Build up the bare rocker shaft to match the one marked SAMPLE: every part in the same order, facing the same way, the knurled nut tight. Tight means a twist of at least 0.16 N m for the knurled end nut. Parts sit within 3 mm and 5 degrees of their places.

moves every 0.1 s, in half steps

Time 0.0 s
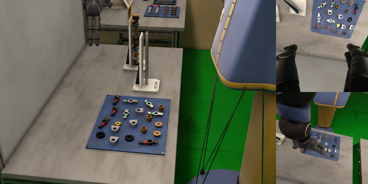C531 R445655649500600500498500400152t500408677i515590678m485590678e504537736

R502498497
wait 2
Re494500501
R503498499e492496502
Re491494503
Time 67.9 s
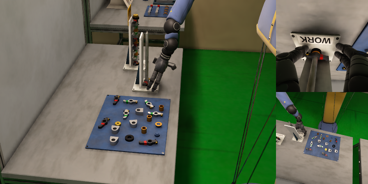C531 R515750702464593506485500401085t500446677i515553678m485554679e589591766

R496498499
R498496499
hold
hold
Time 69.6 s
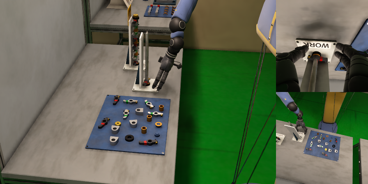C531 R522748701463593506485501401086t500445677i515553678m485554679e593590768

hold
hold
R491500499
R479502498
R468506501
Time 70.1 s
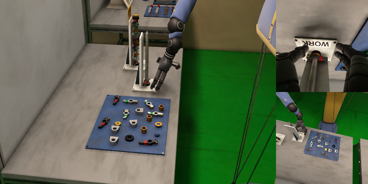C531 R519749701463593506485501401086t500445677i515553678m485554679e592590767

R463506502
R473504501
R486498500
R494496498
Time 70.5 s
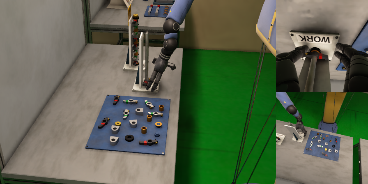C531 R514750701464593506485501401086t500445677i515553678m485554679e589591765

hold
R498496499
hold
hold
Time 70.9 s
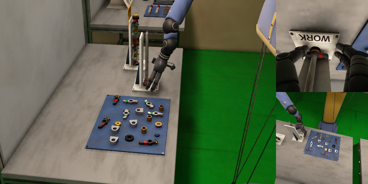C531 R513750701464593506485501401086t500445677i515553678m485554679e588591765

hold
hold
R501498498t500500499
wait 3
R501496498
hold
Rt500500501
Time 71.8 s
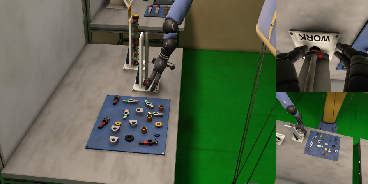C531 R513750701463593506485501401086t500445676i515553678m485554679e588591765

hold
hold
hold
R515490496t500508500i500492500m500492500
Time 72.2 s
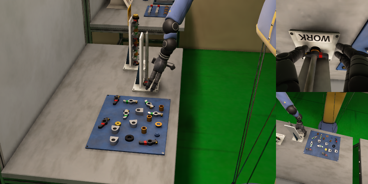C531 R513750701463593506485501401086t500445677i515553678m485554679e588591765

R530484491t500511500i500488500m500489500e510490507
R538474475502496497500t500511500i500488500m500489500
R534466456504488493500t500512500i500488500m500488500
R516464429505480489500t500512500i500488500m500488500
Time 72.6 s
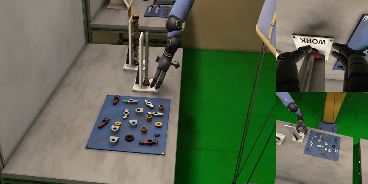C531 R520745696465594506489503401061t500457677i515541678m485542679e589589766

R494464407507474483500t500502499i500498499m500498499e423496461
R484464398509468479500t500506499i500495499m500495499e399492445
R479464397509460479500t500502500i500499500m500499500e398490437
R479470409510446481500t500506499i500496500m500495499e405486437
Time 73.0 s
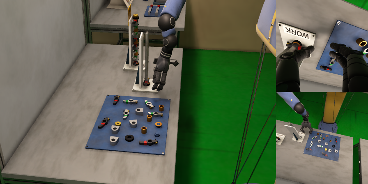C531 R518738676476597504514508401047t500465676i515534677m485535678e571588756

R479476419512434482500t500506499i500496500m500495499e409484435
R481486442513428487500t500501500i500500501m500499500e430484446
R482492459513426492500t500502500i500498500m500498500e447482457
R483496467513426492500t500498501i500499500m500500501e455486463
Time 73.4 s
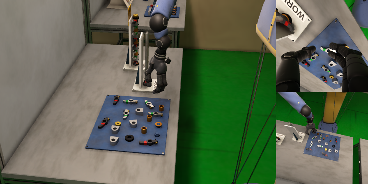C531 R514735664483599503557512419041t500469676i515532678m485532677e555584744

R480496468512424493500i500499500e473508472
R483496467510424492500e479514477
R485496468510424492500e471500471
R483496467509424494500e462486463
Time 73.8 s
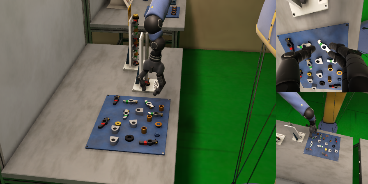C531 R509735656488599502595512472042t500467677i515531678m485532678e548584737

R483498467509426494500e466490465
R480496468508424496500e479508474
R484496470506424494500e483506479
R484496470504424493500
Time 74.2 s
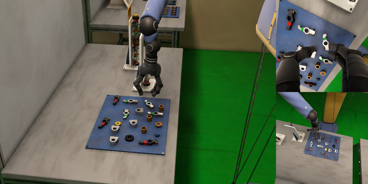C531 R506735650491600502597509522042t500467677i515532678m485532678e542583730

R482494469506424494500
R483496467506424494500e471494464
R483496467503424495500e483510475
R482496469503424495500
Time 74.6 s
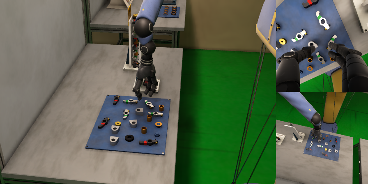C531 R501735643495600501564502577042t500467677i515532678m485532678e536582723

R485498471503424495500
R482496469502424494500e475494465
R482496469501426496500e487510477
R485500471501430496500e484508473
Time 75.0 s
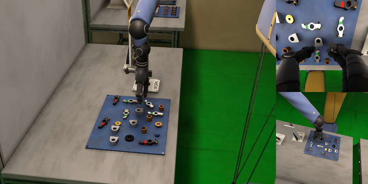C531 R497734636498600501512500599042t500467677i515531678m485532678e531581716

R488508475501438496500e480502468
R491520482499458497500e492524480
R497534491500476500500e504548493
R501530496e509542501
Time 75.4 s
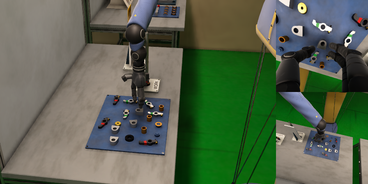C531 R495739633500600501478499597042t500467677i515531678m485532678e529586711

R501514496
R504504498
R501500498500500500500
hold
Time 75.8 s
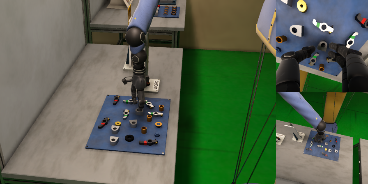C531 R495742632500600500477500597042t500467677i515531678m485532678e529588711

R501496498
R501498498
R498510499
R494524498
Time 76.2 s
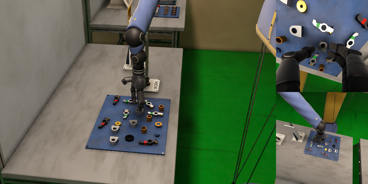C531 R495743632500600500477500597042t500467677i515531678m485532678e529589710

R496530499
R497532501
R502524501
R503512499
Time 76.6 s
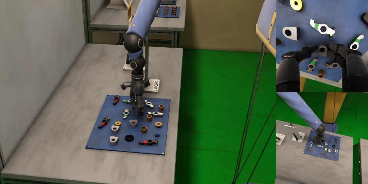C531 R494750633501600500477500597042t500467677i515531678m485532678e529593708

hold
R502500497
hold
hold
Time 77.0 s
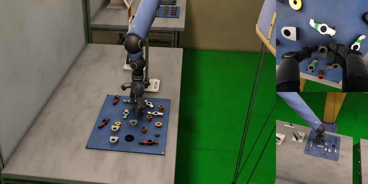C531 R494751633500600500477500597042t500467677i515531678m485532678e529594708

R501496498t500503501m500497501
hold
Rt500503501
Rt500503501m500497501
Rt500503501
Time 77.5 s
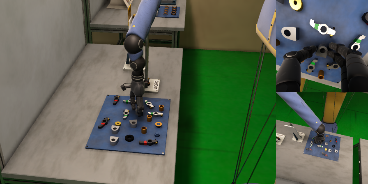C531 R494751633500600500477500597036t500471678i515531678m485528680e529594708

Rt500503501m500497501
Rt500504500m500497501
Rt500505500m500497500
Rt500505500m500496500
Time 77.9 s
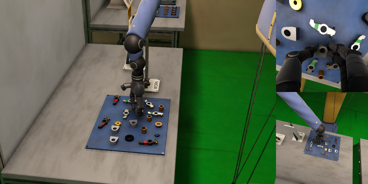C531 R494751633500600500477500597032t500475679i515531678m485527681e529594708

Rt500505500m500495500
Rt500507499
Rt500508498
R503496499t500510497
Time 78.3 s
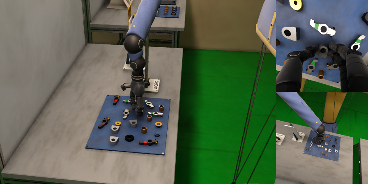C531 R494750632500600500477500597030t500477679i515531678m485528682e529594708

R503490499
R501480498t500510497
R501464498
R502450501500506500500
